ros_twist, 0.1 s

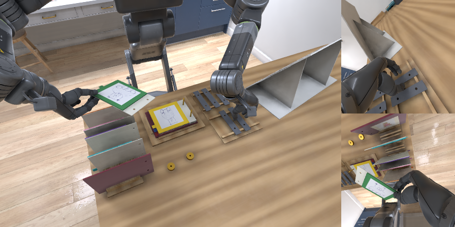R 468 -269 189, -62 70 -34, 22 -26 -94, 0, tips 15 40 124, 24 54 126, 7 54 125, -10 43 56, -22 42 51. L 558 205 22, -1 2 -100, 10 -99 -2, 29, tips 15 -25 124, 24 -69 125, 6 -69 125, -10 -40 66, -21 -39 60. Base. Camera 870 -165 556, -59 18 -79, 30 96 0

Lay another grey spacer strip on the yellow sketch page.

right_twist: {linear: {x: 0.000, y: 0.000, z: 0.000}, angular: {x: 0.00, y: 0.00, z: 0.00}}
right_gripper: {position: 0.000}
right_thumb: {thumb_x: 0.000, thumb_y: 0.000, thumb_z: 0.000}
right_index: {index_x: 0.000, index_y: 0.000, index_z: 0.000}
right_middle: {middle_x: 0.000, middle_y: 0.000, middle_z: 0.000}
right_ring: {ring_x: 0.000, ring_y: 0.000, ring_z: 0.000}
right_little: {little_x: 0.000, little_y: 0.000, little_z: 0.000}
left_twist: {linear: {x: 0.005, y: 0.011, z: -0.016}, angular: {x: 0.00, y: 0.00, z: 0.00}}
left_gripper: {position: 0.029}
left_thumb: {thumb_x: 0.000, thumb_y: 0.000, thumb_z: 0.000}
left_index: {index_x: 0.000, index_y: 0.000, index_z: 0.000}
left_middle: {middle_x: 0.000, middle_y: 0.000, middle_z: 0.000}
left_ring: {ring_x: 0.000, ring_y: 0.000, ring_z: 0.000}
left_little: {little_x: 0.000, little_y: 0.000, little_z: 0.000}
cmd_vel: {linear: {x: 0.000, y: 0.000}, angular: {z: 0.00}}
